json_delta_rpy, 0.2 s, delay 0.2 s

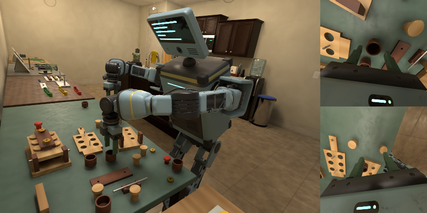R 353 -377 171, 0 0 -100, -93 -38 1, 55. L 531 -13 73, 0 0 -100, -4 100 0, 64. Base. Camera 831 620 512, -64 -71 -31, -76 64 10

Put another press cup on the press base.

{"left": {"position": {"x": 0.2, "y": 0.3, "z": -10.6}}}
